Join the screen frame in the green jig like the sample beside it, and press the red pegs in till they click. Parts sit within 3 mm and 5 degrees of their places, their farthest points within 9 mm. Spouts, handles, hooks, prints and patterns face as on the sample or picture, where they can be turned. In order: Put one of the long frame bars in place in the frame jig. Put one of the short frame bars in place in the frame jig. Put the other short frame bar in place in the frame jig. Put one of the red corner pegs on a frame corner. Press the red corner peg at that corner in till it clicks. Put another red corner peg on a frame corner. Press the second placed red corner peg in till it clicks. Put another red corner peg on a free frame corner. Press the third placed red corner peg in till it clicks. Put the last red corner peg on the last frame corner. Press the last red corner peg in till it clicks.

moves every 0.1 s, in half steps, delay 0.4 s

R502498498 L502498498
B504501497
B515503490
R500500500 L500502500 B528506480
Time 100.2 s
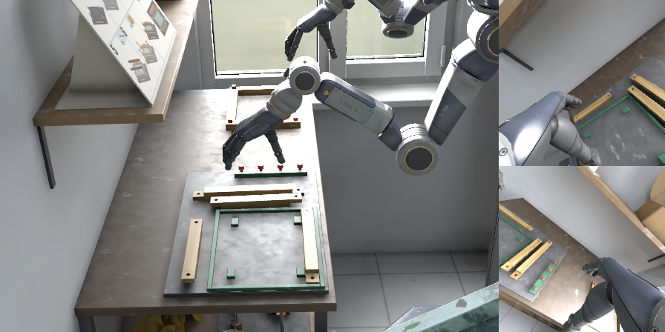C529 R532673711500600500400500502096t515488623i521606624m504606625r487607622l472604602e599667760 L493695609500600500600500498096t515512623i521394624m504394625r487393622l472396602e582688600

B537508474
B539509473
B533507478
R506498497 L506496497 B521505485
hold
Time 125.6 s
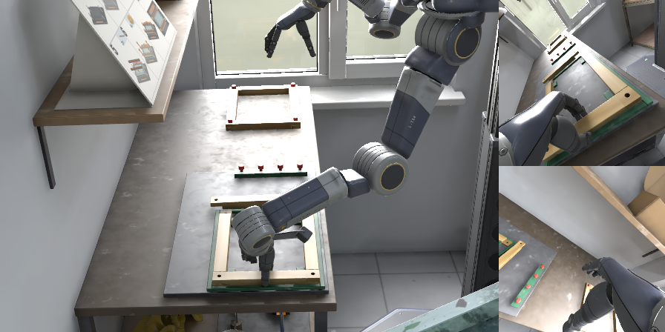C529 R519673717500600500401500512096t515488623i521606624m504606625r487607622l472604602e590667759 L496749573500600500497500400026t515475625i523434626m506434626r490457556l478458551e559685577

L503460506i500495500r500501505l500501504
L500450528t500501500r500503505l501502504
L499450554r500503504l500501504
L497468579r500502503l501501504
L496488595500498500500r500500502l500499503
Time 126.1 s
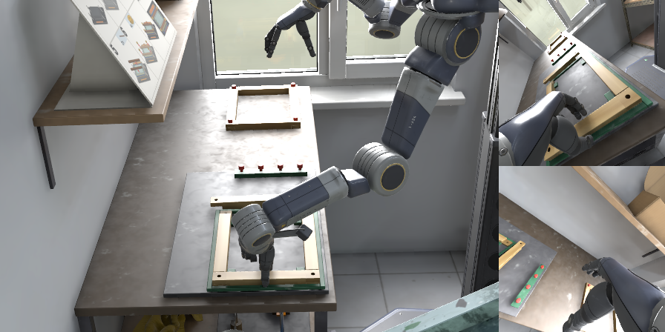C529 R518673717500600500401500512096t515488623i521606624m504606625r487607622l472604602e590667759 L496746573500600500497500400041t515482625i523426626m506425626r490457558l478460552e559686577

L495498603r500500502l501500502
L495500603
L497500601
L497498599500498500500
L497498599
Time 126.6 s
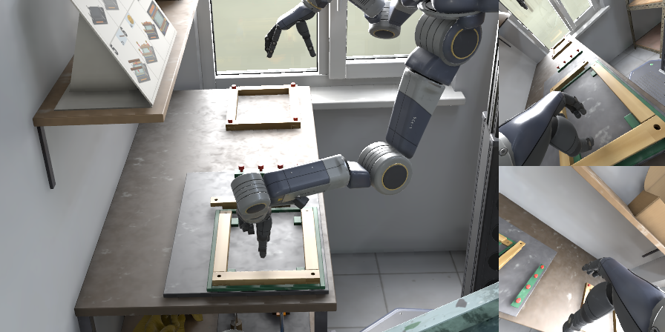C529 R519673717500600500401500512096t515488623i521606624m504606625r487607622l472604602e590667759 L495737589500600500498500400044t515483625i523424626m506424626r490460564l479461559e562689584

L497498601502498502500
L497500601502498502500
L495500601
L495498599500498500500
L496500597
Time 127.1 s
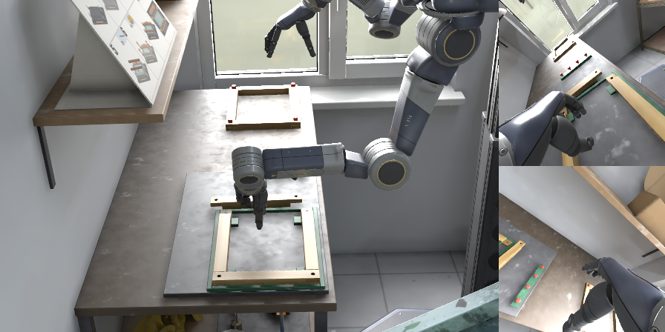C529 R519673717500600500401500512096t515488623i521606624m504606625r487607622l472604602e590667759 L493737617501600499499499400044t515483625i523424626m506424626r490460565l479461560e564691592

L497510585502498502500
L498520566502498502500
L501528536
L501528510
L502518498
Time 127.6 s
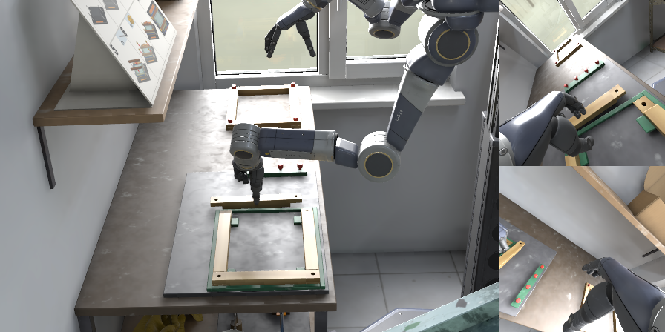C529 R519673717500600500401500512096t515488623i521606624m504606625r487607622l472604602e590667759 L492737644501600499500499400044t515483625i523424626m506424626r490460565l479461560e561690599

hold
L502500498
hold
hold
hold
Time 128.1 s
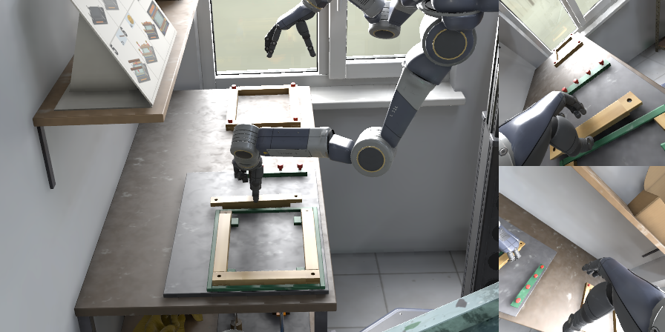C529 R519673717500600500401500512096t515488623i521606624m504606625r487607622l472604602e590667759 L491743654500600500501500400044t515483625i523424626m506424626r490460565l479461560e559689602

hold
hold
L502498496
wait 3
L502510498t500494500i501506500m500506500
L502522498
L502522498i500507500m500506500
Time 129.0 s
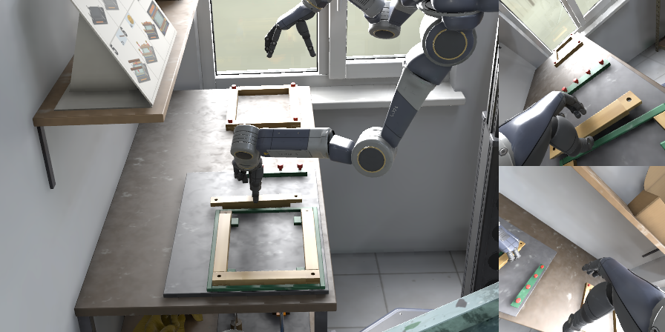C529 R519673717500600500401500512096t515488623i521606624m504606625r487607622l472604602e590667759 L491744654500600500501500400044t515483625i523424626m506424626r490460565l479461560e560689601

L502516500t500495499i500507499m500506499
L502508500t500495500i500507500m500506500
Li500507500m500506500
Lt501500500i500501500m500501500
Lt501491498i499504498m500503498r500499500l500499499
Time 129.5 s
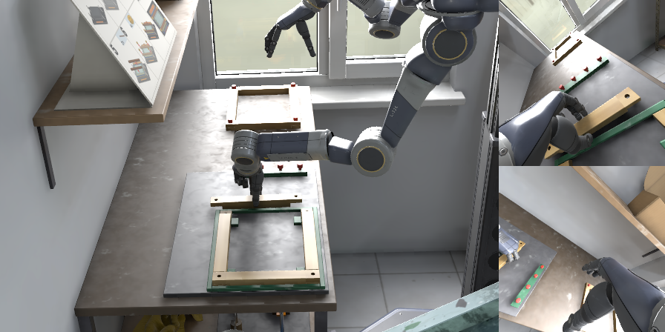C529 R519673717500600500401500512096t515488623i521606624m504606625r487607622l472604602e590667759 L491748654500600500501500400032t515477625i524431626m506430626r490460565l479461560e559689602

Lt502483495i499507497m499507496r500499498l500500497
Lt502477493i498511496m499510495r500500497l501500497
Lt502479494m499510496r500500497l501500497
Lt502479494i498512497r500500497l501499497
L502490498r500500497
L500480498r500500497l500500498
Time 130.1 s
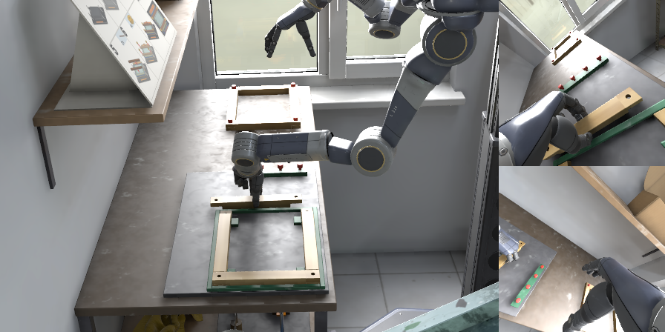C529 R519673717500600500401500512096t515488623i521606624m504606625r487607622l472604602e590667759 L491748654500600500501500400026t515475624i524434625m506434625r490460565l479461559e559689602

L500462498r500499497l500500498
L503448492
L517452466500502500500m500510497r500499497l500499498
L529466441500504500500
L533496437500504500500
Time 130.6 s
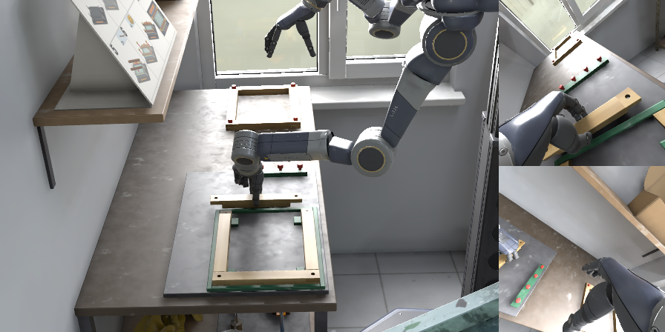C529 R519673717500600500401500512096t515488623i521606624m504606625r487607622l472604602e590667759 L491747654500600500501500400025t515474624i523435626m506434625r490460560l479460554e559689602

L526522450t501479493r500499499l500499499
L515532471500502498500
L505530490
L500518498t502479494r499499499
hold
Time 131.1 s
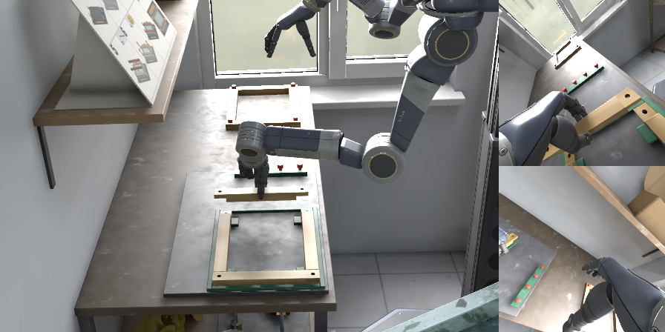C529 R519673717500600500401500512096t515488623i521606624m504606625r487607622l472604602e590667759 L496738644500600500499500400025t515474624i523435626m506435625r490459557l479459552e565692598

L502498500
hold
hold
hold
L502500500500500496500
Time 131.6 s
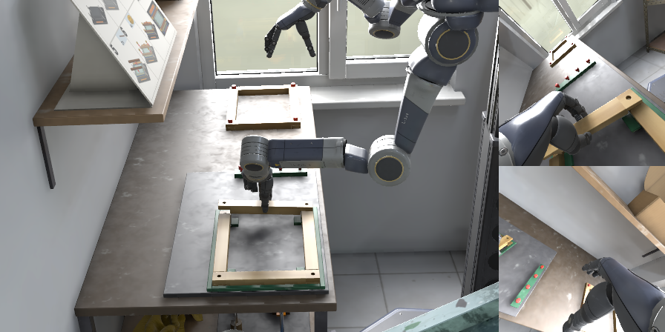C529 R518673717500600500401500512096t515488623i521606624m504606625r487607622l472604602e590667759 L497744640501600500498500400025t514474624i523435626m506435625r490458556l478459551e567692597

L502500502499498492500
L502504502
L502510500
L502512500
L502512500
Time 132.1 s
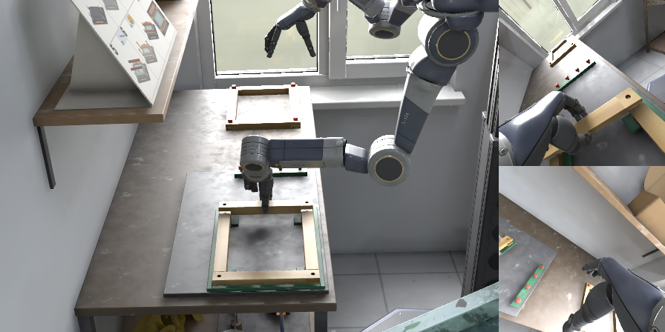C529 R519673717500600500401500512096t515488623i521606624m504606625r487607622l472604602e590667759 L497744640502600500498500400025t514474624i523435626m506435625r490457556l478459551e567692597

L502512498
L504512498
hold
hold
hold
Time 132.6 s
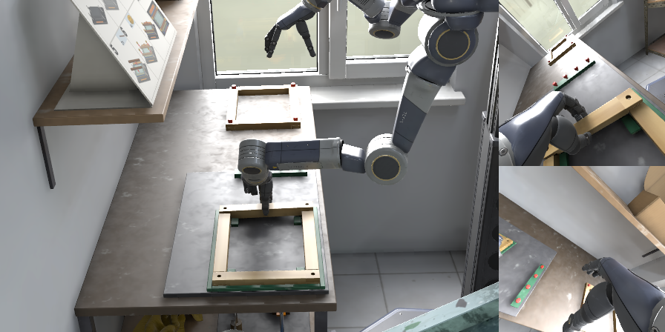C529 R519673717500600500401500512096t515488623i521606624m504606625r487607622l472604602e590667759 L498747641504600500499500400025t514474624i523435626m506434625r490457556l478459551e566692598

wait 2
Lt501489497i500506498m500505498
L502498498t501500500i500501500m500501500
Lt500502500i500498500m500499500
Lt500502500i499497500m500497500
L502496500t500503500i500496500m500496500
L502492500t500505500i500493500m500493500r500501502l500501502
L502474500t500504500m500495500r501503503l501503503
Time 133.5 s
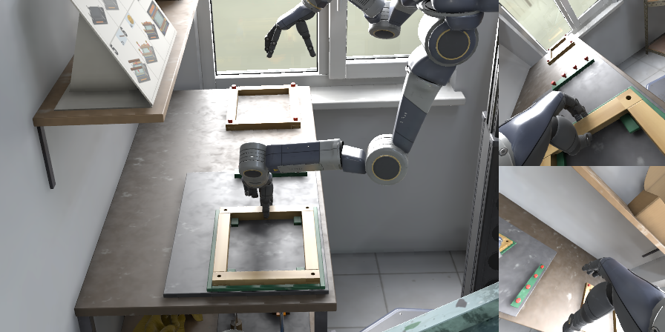C529 R518673717500600500401500512096t515488623i521606624m504606625r487607622l472604602e590667759 L498748641504600500499500400027t514476624i524434626m506434625r490457556l478459551e566692598

L502458504t501501500i500497500r500502506l501502505
L507450530500492500500r500501504l500501503
L513454561500484500500r500500503l500500502
L522472586500476502500r500500502l500500502
L525490598500474502500r500500502
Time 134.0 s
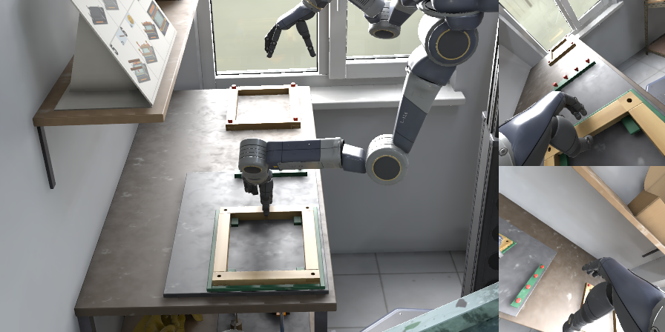C529 R519673717500600500401500512096t515488623i521606624m504606625r487607622l472604602e590667759 L498745641504600500499500400039t514481624i523427626m506427625r490460558l478461553e566692598

L525498604500472502500r500500502l501500502
L523498604500472504500r500500502l501500502
L525498604500472504500r500500502
L525500600500472504500r500500502
L522504592500474502500l500500501
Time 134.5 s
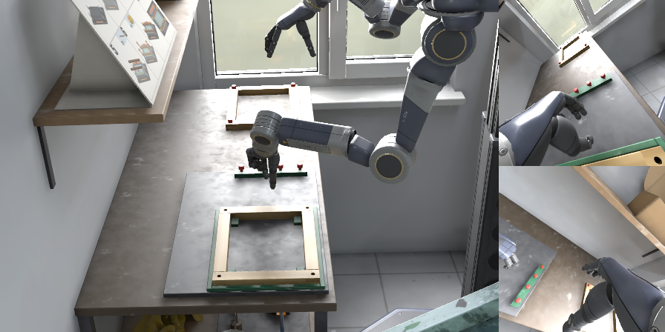C529 R519673717500600500401500512096t515488623i521606624m504606625r487607622l472604602e590667759 L502737661503600500517500402038t515480624i523427626m506427625r490460563l478461557e570693601

L519508579500478502500
L512518549500486502500
L506526518
L502518500
hold
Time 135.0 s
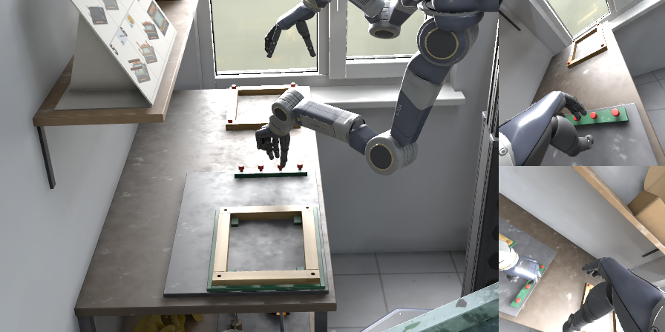C529 R519673718500600500401500512096t515488623i521606624m504606625r487607622l472604602e590667759 L508738689501600500541499409038t515480624i523427626m506427625r490460566l479461559e570692608

hold
hold
hold
L502508498t500495500i500506500m500505500
L502518498
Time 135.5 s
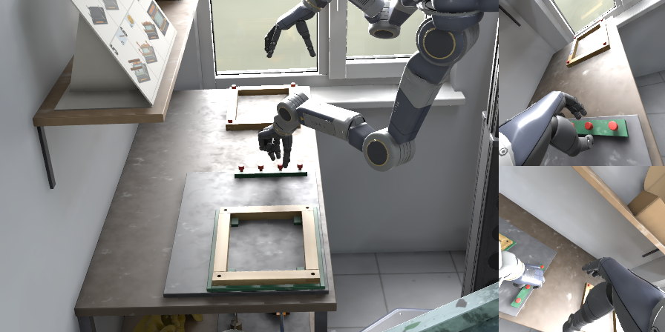C529 R518673717500600500401500512096t515488623i521606624m504606625r487607622l472604602e590667759 L509742693500600500545500411038t515480624i523427626m506427625r490460566l479461560e569692610

L502518498i500506500m500505500
L502514498t500496501i500506500m500505500
Lt500497500i500506500m500505500
Lt500496500i500507500m500505500
Lt500494500i500507500m500505500
Li500507500m500505500
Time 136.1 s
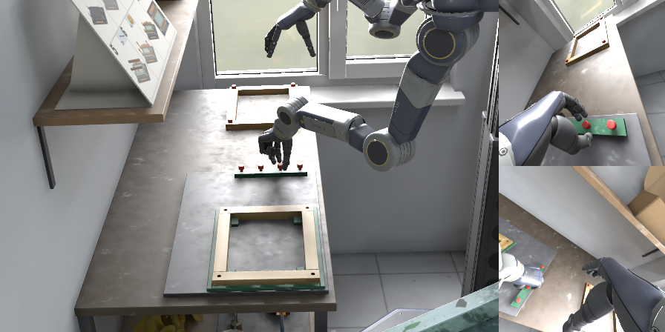C529 R519673718500600500401500512096t515488623i521606624m504606625r487607622l472604602e590667759 L509745693500600500545499411029t515476624i523433626m506432625r490460566l479461560e569692610

Lt500495500i500507500m500505500
Lt500495500m500506500
L502500498t500499500i500502499m500506500
Lm500506500
Lt500491498i499507498m500502498
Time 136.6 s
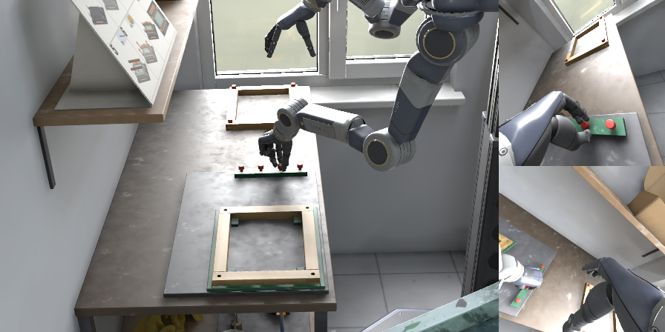C529 R519673718500600500401500512096t515488623i521606624m504606625r487607622l472604602e590667759 L509746693500600500545500411014t515469625i524442626m506439626r490460566l479461560e569692610

Lt501485496i498510498m500504497r500500497l501500497
Lt501482494i498511497m500505496
L502498498t502486495i498509497r500500497
L502488498t502485495i497510496m499507496r500500497l501500497
L502476498t503487496i497509497m499507497r500500497
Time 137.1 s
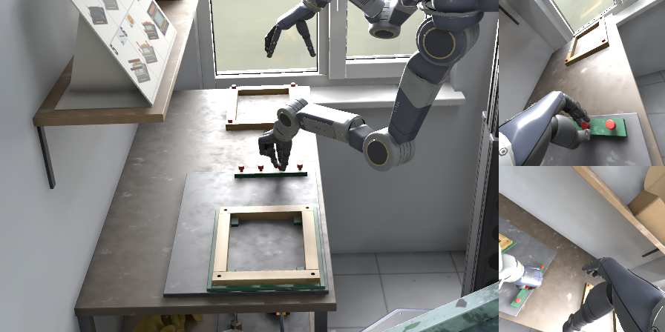C529 R519673718500600500401500512096t515488623i521606624m504606625r487607622l472604602e590667759 L509746693500600500545500411009t515469625i524445626m506444626r490460566l479461560e569692610

L500464496i497508497
L501458492m500506497r500500497l500500498
L509454469
L519456440
L526472413t503486496i498509496r500499498l500499498
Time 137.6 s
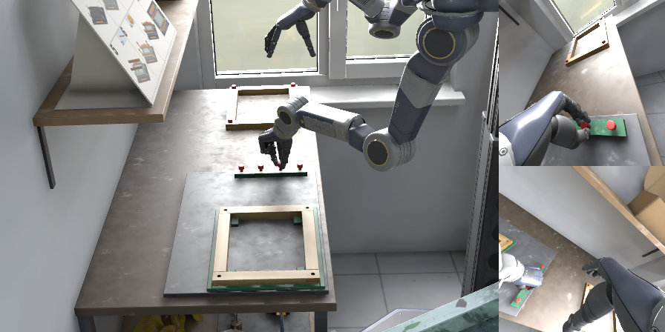C529 R518673718500600500401500512096t515488623i521606624m504606625r487607622l472604602e590667759 L509744693500600500545500411007t514466624i524446627m506443625r490460561l479461555e569692610

L531490397t503484495i498510496m499507497
L533500393t504482494i497511495m499508496
L531502393i497511496r499499499l500499499
L531502393
L531500393r499499499
